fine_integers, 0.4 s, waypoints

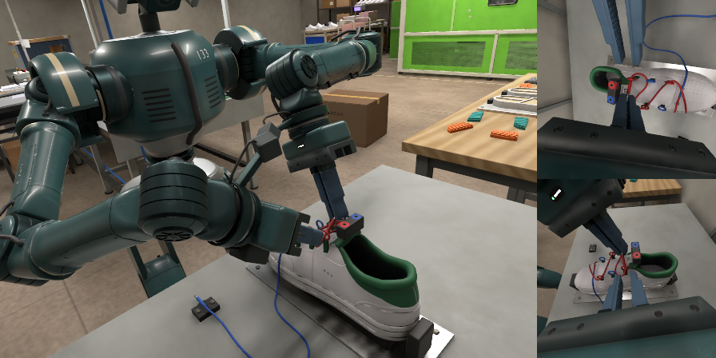R 542 -70 169, 2 79 -61, 99 8 14, 15. L 533 3 169, 45 -8 -89, -88 10 -46, 2. Base. Camera 822 -339 447, -71 55 -44, 65 76 -11
54188,-6989,16864,-15700,-18222,-9160,1479,53320,311,16928,-18522,20942,-5368,241,0,0,0

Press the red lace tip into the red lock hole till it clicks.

54065,-11947,23929,-15542,-17611,-9325,1479,53660,1406,23206,-19136,21204,-8723,34,2,0,0
